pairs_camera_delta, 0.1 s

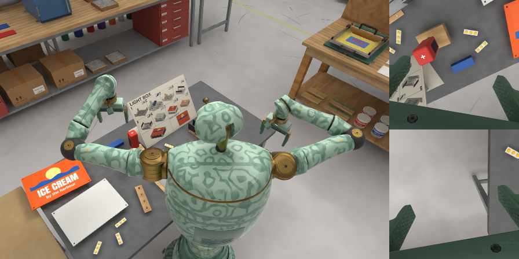R 379 39 1349, -5 68 73, -78 -48 40, 110. L -378 -45 1301, -5 68 73, -100 -2 -6, 110. Base. Camera 1305, 5 -68 -73

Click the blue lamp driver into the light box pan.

R: position x=+2 y=+0 z=+0 rotation rx=+0.0 ry=-0.1 rz=+0.1 | L: position x=+2 y=+0 z=-1 rotation rx=+0.1 ry=-0.1 rz=+0.1 | base forward=+4 left=+16 turn_left=-2.1
